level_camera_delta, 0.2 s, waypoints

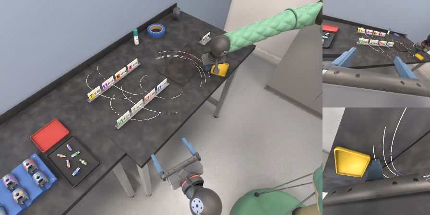R 246 807 817, -6 95 30, -98 0 -21, 0. L 25 670 288, -45 21 87, 88 -8 47, 110. Camera 826, -1 82 57, 100 1 0

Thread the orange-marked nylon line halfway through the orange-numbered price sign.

R490476505500501500501 L500500500
